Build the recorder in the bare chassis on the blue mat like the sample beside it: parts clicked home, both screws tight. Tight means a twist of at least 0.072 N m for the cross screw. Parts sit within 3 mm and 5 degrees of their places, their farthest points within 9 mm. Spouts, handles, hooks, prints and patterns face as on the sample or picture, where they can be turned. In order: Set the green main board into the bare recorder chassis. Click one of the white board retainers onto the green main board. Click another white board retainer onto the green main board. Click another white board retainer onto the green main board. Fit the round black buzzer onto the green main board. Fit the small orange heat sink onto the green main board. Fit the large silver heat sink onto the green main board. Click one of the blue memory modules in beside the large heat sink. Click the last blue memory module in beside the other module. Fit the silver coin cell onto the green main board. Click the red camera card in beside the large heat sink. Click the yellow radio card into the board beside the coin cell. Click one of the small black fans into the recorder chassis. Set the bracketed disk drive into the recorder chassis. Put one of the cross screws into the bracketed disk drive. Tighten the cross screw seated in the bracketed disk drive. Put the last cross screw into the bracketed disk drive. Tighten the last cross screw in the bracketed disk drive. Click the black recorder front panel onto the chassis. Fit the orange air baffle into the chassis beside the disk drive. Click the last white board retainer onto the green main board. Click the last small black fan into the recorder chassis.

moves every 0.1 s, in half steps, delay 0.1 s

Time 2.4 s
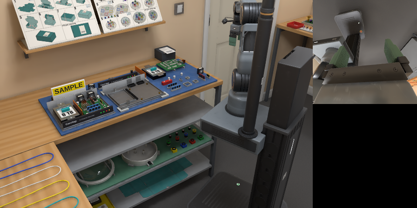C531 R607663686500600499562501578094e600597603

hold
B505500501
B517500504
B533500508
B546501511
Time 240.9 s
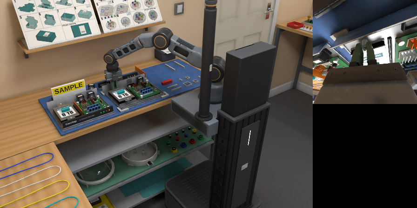C531 R427724669501600500581499558012e501639646

R500500500500380500500
R500500500497382499500
R500500500499382498500
R500500500500382500500
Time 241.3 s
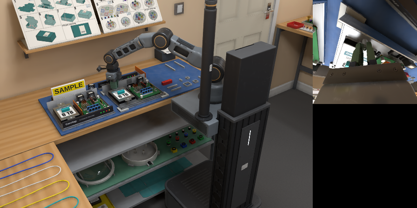C531 R427724669501600499505501600012e501639646

R500500500498382501500
R500500500498382501500
R501500502500380500500
R502500499500380500500
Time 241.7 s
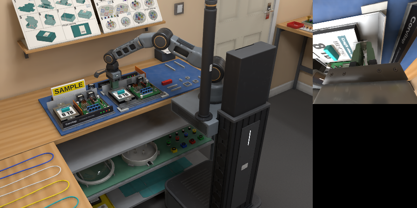C531 R427724669501600499425501566013e501639646

R500500500500382500500
R500500500500382500500
R500500500500382500500
R500500500498382501500
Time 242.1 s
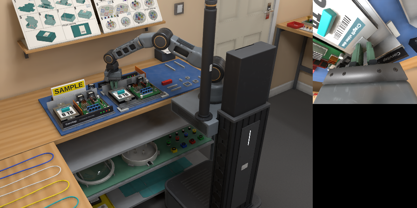C531 R427724669501600500401501483013e501639646

R500500500498380501500
R500500500500388500487
R500500500500430500500
hold
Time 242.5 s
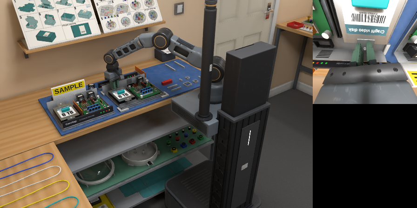C531 R427724668501600500446500416012e501639646

hold
hold
R500500500500500500500
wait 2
R500500500500546500500
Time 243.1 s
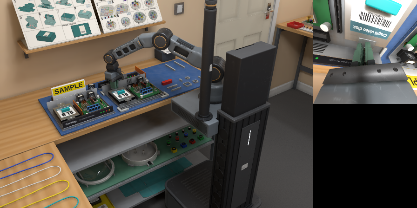C531 R427724668501600499450500414007e501639646

R500500500500592500500
R500500500502608499500
R500500500502604499500
R500500500500580500500
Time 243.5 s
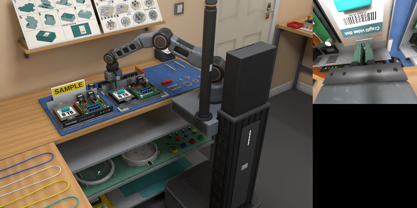C531 R427724669502600500408501461007e501639646

R500500500500552500500
R500500500500540500500
R500500500500536500500
R500500500500536500500
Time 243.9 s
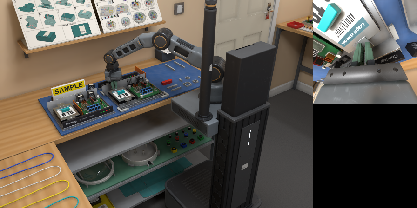C531 R428724669502600499400502501007e501639646

R500500500500542500500
R500500500500566500500
R500498500500594500500
R499498498502608499500
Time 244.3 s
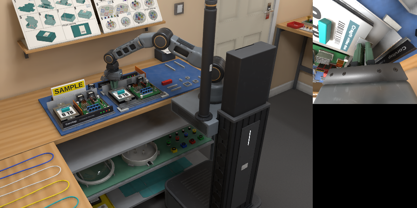C531 R428724669501600499410502543007e501639646

R497498499502610499500
R497498499501610502500
R498498501501610502500
R498498501500610500500
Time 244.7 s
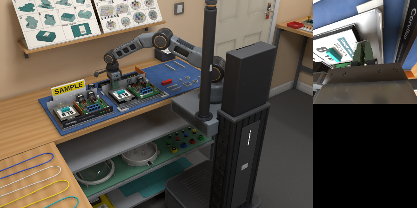C531 R428724668501600500471501596007e501639646

R498498501500610500500
R497498502500610500500
R497498502503604501500
R497498502503580501500
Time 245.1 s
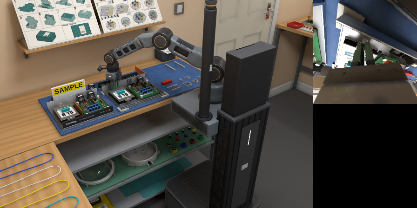C531 R428724668502600499550500586007e501639646

R497498502500552500500
R497498502500540500500
R498498504501538502500
R498498504501536502500
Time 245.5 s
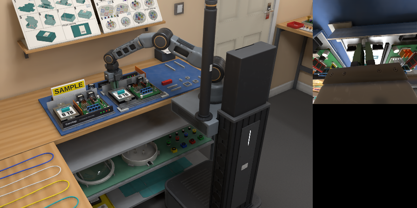C531 R428724668502600499581499559007e501639646

R498498504501540502500
R499498503502566499500
R499498503502594499500
R499498503503608501500
